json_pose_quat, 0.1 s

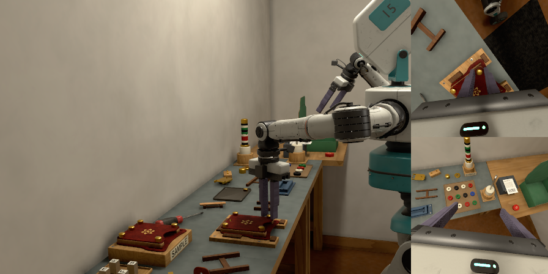R 462 -330 1132, 57 -3 -82, -6 -100 0, 128. L 316 460 886, 0 0 -100, -98 21 0, 27. Base. Camera -331 1575 1338, 61 -77 -16, -79 -62 -4
{"right": {"position": [0.462, -0.330, 1.132], "rotation": [0.008, 0.954, -0.027, 0.299], "gripper": 0.128}, "left": {"position": [0.316, 0.460, 0.886], "rotation": [0.001, -0.627, 0.779, 0.001], "gripper": 0.027}, "base": [0.000, 0.000, 0.000]}

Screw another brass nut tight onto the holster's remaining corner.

{"right": {"position": [0.462, -0.329, 1.132]}, "left": {"position": [0.315, 0.460, 0.886], "rotation": [0.001, -0.786, 0.618, 0.001]}}
